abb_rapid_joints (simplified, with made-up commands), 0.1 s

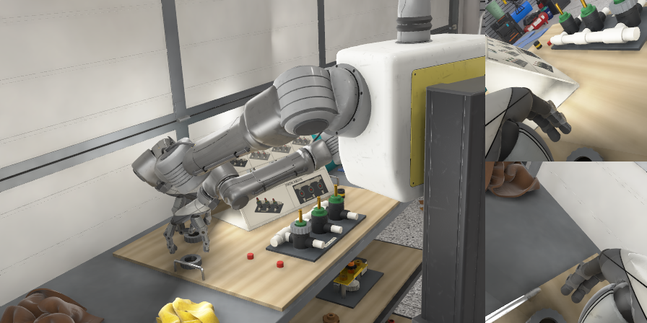R joints 60 -6 -81 62 31 -49 47, 585 289 63, 0 0 -100, 68 73 0, 76, tips 11 5 134, 26 98 136, 7 97 136, -11 43 71. L joints 55 28 -41 47 91 -76 -80, 726 210 64, 0 0 -100, 4 100 0, 77, tips 11 -4 134, 26 -97 136, 6 -97 135, -11 -43 71. Torso joints 839. Base. Camera -700 833 741, 83 -47 -30, -52 -85 -7
T_ROB_R: MoveAbsJ [60.3,-6.1,-80.9,62.1,31.2,-48.9,47.2], v10, fine, tool0;
T_ROB_R: g_MoveTo 76.4;
T_ROB_R: Set_thumb [11.1,4.9,134.3];
T_ROB_R: Set_index [25.7,97.6,135.7];
T_ROB_R: Set_middle [7.0,97.4,135.5];
T_ROB_R: Set_ring [-10.6,43.5,71.0];
T_ROB_L: MoveAbsJ [54.6,28.3,-41.0,46.5,91.2,-75.7,-80.3], v10, fine, tool0;
T_ROB_L: g_MoveTo 77.1;
T_ROB_L: Set_thumb [11.0,-4.0,133.7];
T_ROB_L: Set_index [25.5,-97.3,135.6];
T_ROB_L: Set_middle [6.4,-97.3,135.4];
T_ROB_L: Set_ring [-10.9,-43.4,71.3];
Set_torso [839.1];
Set_base [0.0,0.0,0.0];

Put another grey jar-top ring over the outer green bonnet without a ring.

T_ROB_R: g_MoveTo 76.0;
T_ROB_R: Set_thumb [11.0,5.4,134.1];
T_ROB_R: Set_index [25.7,96.8,135.6];
T_ROB_R: Set_middle [7.0,98.1,135.5];
T_ROB_R: Set_ring [-10.6,43.5,71.1];
T_ROB_L: MoveAbsJ [54.3,27.9,-39.5,46.6,89.6,-76.3,-80.1], v60, fine, tool0;
T_ROB_L: Set_thumb [11.4,-4.6,133.5];
T_ROB_L: Set_index [25.6,-97.5,135.6];
T_ROB_L: Set_middle [6.4,-97.4,135.4];
T_ROB_L: Set_ring [-10.9,-43.4,71.4];
Set_base [0.0,0.1,0.0];
